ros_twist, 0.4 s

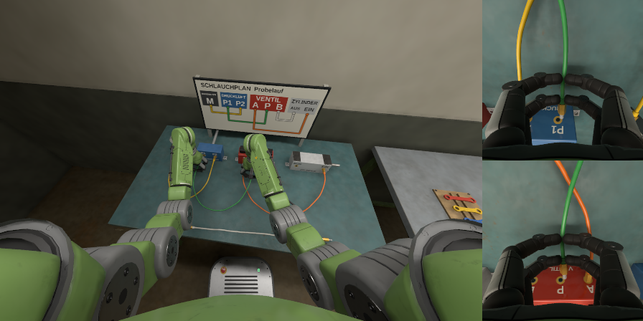R 543 -56 48, 4 -1 -100, 15 99 0, 0, tips 19 -8 131, 18 8 131, -18 11 130, -18 -9 130. L 583 235 47, 5 -1 -100, 13 99 -1, 1, tips 18 9 130, 18 -8 130, -18 -10 130, -18 10 129. Base. Head 0 54. Camera 108 1 776, 59 0 -81, 0 -100 0

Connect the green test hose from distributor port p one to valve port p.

right_twist: {linear: {x: 0.025, y: -0.003, z: -0.033}, angular: {x: 0.00, y: 0.00, z: 0.00}}
right_gripper: {position: 0.000}
right_thumb: {thumb_x: 0.000, thumb_y: 0.000, thumb_z: 0.000}
right_index: {index_x: 0.000, index_y: 0.000, index_z: 0.000}
right_middle: {middle_x: 0.000, middle_y: 0.000, middle_z: 0.000}
right_ring: {ring_x: 0.000, ring_y: 0.000, ring_z: 0.000}
left_twist: {linear: {x: 0.023, y: -0.007, z: -0.032}, angular: {x: 0.00, y: 0.01, z: 0.00}}
left_gripper: {position: 0.000}
left_thumb: {thumb_x: 0.000, thumb_y: 0.000, thumb_z: 0.000}
left_index: {index_x: 0.000, index_y: 0.000, index_z: 0.000}
left_middle: {middle_x: 0.000, middle_y: 0.000, middle_z: 0.000}
left_ring: {ring_x: 0.000, ring_y: 0.000, ring_z: 0.000}
cmd_vel: {linear: {x: 0.000, y: 0.000}, angular: {z: 0.000}}
head: {pan: 0.00, tilt: 0.00}
